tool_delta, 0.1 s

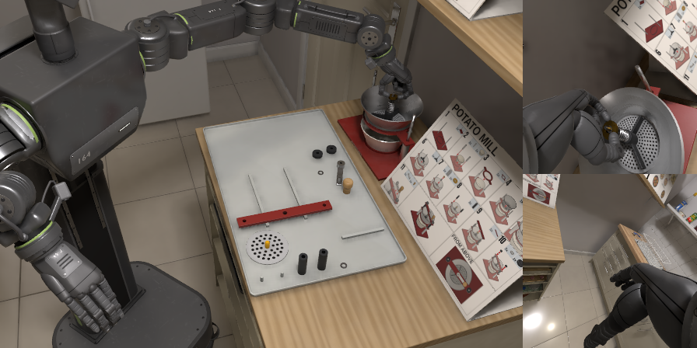R -254 694 430, 0 100 0, 84 0 -54, 81, tips 13 -10 103, 18 89 104, 3 90 105, -11 90 102, -24 88 86. L 360 844 1146, -6 100 -4, -99 -6 15, 11, tips 14 -22 90, 14 -54 92, 5 -37 56, -8 -35 50, -18 -34 45. Base. Camera 1012, 0 70 71, 100 0 0

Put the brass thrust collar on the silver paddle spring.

R500500500500500500500 L500500506500500500497t500499499i500503499m500500500r500500500l500500500 B500500500
